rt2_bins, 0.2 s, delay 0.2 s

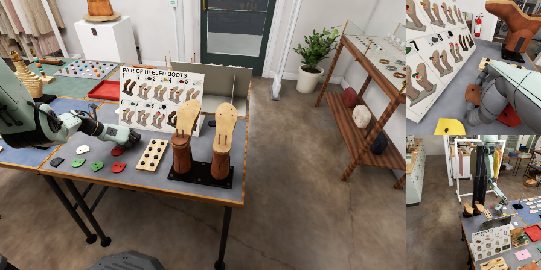R 559 116 2, 49 6 -87, 12 -99 0, 32, tips 22 21 131, 22 93 133, 8 53 89, -13 48 79. Base. Camera -103 -450 714, 73 21 -65, 29 -96 1

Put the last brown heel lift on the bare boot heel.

0 128 128 128 128 128 128 218 129 127 128 128 128 128 128 128 126 128 128 127 128 128 128
